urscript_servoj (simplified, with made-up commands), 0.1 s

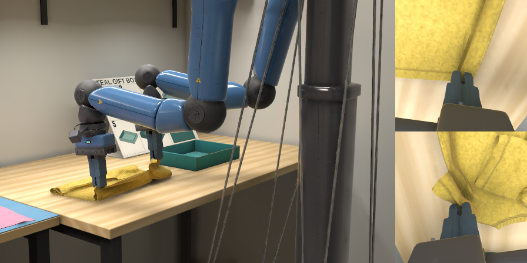R joints -35 7 97 5 -110 -52, 379 15 77, -13 0 -99, 99 -2 -13, 4. L joints 6 -4 104 0 -107 -94, 387 249 47, -11 -1 -99, -99 -4 11, 3. Torso joints 727. Base. Camera -564 1299 414, 52 -84 -17, -85 -53 0
right: servoj([-0.6132, 0.1275, 1.6948, 0.0821, -1.9231, -0.9139])
right: rq_move(244)
left: servoj([0.1063, -0.0632, 1.8208, -0.0036, -1.8653, -1.6417])
left: rq_move(246)
set_torso([0.727])
set_base([0.000, 0.000, 0.0000])

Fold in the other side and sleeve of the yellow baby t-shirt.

right: servoj([-0.5842, 0.1941, 1.6118, 0.0794, -1.9321, -1.0223])
right: rq_move(240)
left: servoj([0.1007, -0.0169, 1.7738, -0.0072, -1.8959, -1.6369])
left: rq_move(240)
